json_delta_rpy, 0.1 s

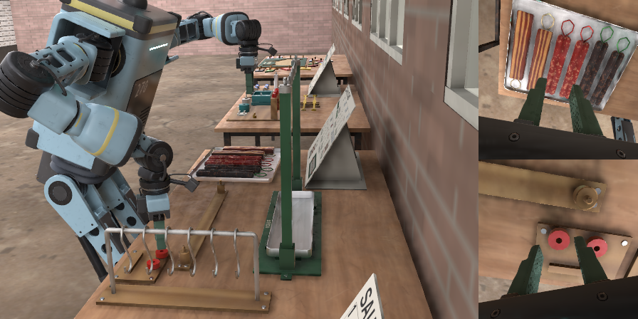R 250 -420 54, 0 1 -100, 38 -93 -1, 40. L 367 355 273, 0 1 -100, 0 -100 -1, 30. Base. Camera 617 -1490 576, -15 95 -29, 99 15 -4

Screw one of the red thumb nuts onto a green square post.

{"right": {"position": {"x": -0.1, "y": 0.0, "z": -6.4}}}
